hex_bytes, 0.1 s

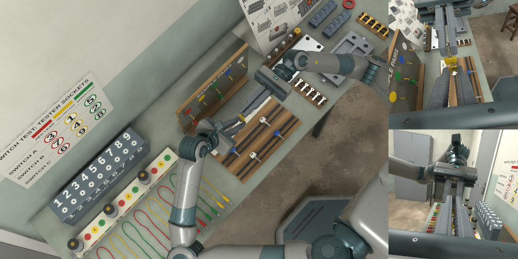R 46 1460 594, -70 0 -71, -71 0 70, 6. L 28 1510 574, 55 63 54, 71 -1 -71, 16. Base. Camera 1813, -8 94 34, 100 8 0

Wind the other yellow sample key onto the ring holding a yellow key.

800800800800800800FFF80E7FF7F6814693811DFE800800800
